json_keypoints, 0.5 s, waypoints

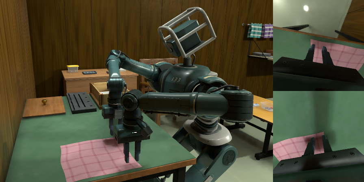R 416 83 33, 0 0 -100, -100 2 0, 25. L 417 299 33, 0 -1 -100, 100 -2 0, 25. Base. Camera 649 946 458, -34 -90 -26, -94 35 2
{"right": {"points": [415.1, 83.4, 152.9, 438.2, 82.8, 33.0, 392.9, 83.7, 32.8]}, "left": {"points": [417.4, 300.2, 153.1, 439.8, 299.0, 33.1, 394.7, 300.0, 33.2]}, "base": [0.0, 0.0, 0.000]}

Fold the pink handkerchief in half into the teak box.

{"right": {"points": [476.5, 83.2, 154.7, 505.5, 82.9, 34.7, 447.5, 83.1, 34.7]}, "left": {"points": [475.7, 300.4, 155.4, 504.0, 299.5, 35.2, 446.2, 299.9, 35.5]}, "base": [0.1, -0.1, 0.000]}
